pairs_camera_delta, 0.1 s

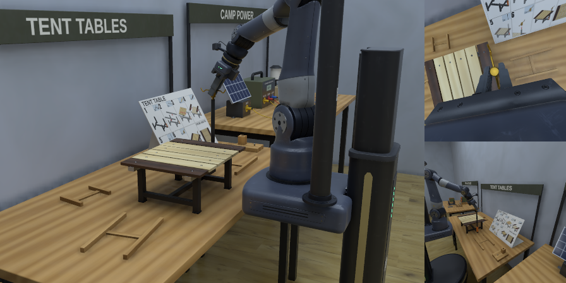R 3 -179 1612, -46 78 43, 44 -22 87, 17. Base. Camera 563, 0 -97 -26

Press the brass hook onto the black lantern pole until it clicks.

position x=+0 y=+0 z=+0 grip=-10 | base forward=+0 left=+0 turn_left=+0.0
